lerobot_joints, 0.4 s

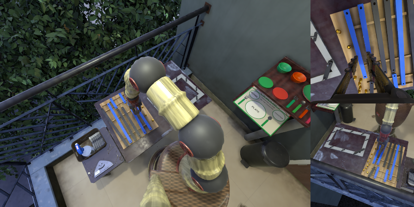R joints -45 32 39 87 -1 21 18, 413 382 714, 1 0 -100, -47 89 0, 29. Torso joints 213. Base. Camera 38 203 1682, 43 4 -90, 10 -99 0
{"j1.pos": -45.1, "j2.pos": 32.3, "j3.pos": 39.3, "j4.pos": 86.9, "j5.pos": -0.7, "j6.pos": 20.9, "j7.pos": 18.0, "grip.pos": 22, "t1.pos": 212.9, "forward.pos": 0.0, "left.pos": 0.0, "turn_left.pos": 0.0}

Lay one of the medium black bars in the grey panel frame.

{"j1.pos": -53.5, "j2.pos": 32.7, "j3.pos": 39.9, "j4.pos": 87.1, "j5.pos": -0.3, "j6.pos": 19.8, "j7.pos": 15.3, "grip.pos": 22, "t1.pos": 212.9, "forward.pos": 0.1, "left.pos": -0.1, "turn_left.pos": 0.0}
